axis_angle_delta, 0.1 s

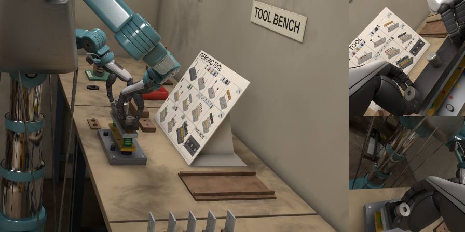R 293 -179 969, 1 0 -100, -51 86 0, 33, tips 16 23 124, 24 71 125, 6 71 125. L 326 8 972, -1 -1 -100, -91 42 0, 33, tips 15 -22 124, 24 -70 125, 6 -71 125. Base. Camera -370 -1679 1520, 46 83 -31, 89 -44 12

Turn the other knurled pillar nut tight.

right position: 0.0 0.0 0.0; rotation: -0.01 0.02 1.00 23.3; gripper: 2.4; thumb: 0.0 0.5 0.0; index: 0.0 -0.4 0.0; middle: 0.0 -0.4 0.0
left position: 0.0 0.0 0.0; rotation: 0.02 -0.01 1.00 24.3; gripper: 2.4; thumb: 0.0 -0.5 0.0; index: 0.0 0.4 0.0; middle: 0.0 0.5 0.0
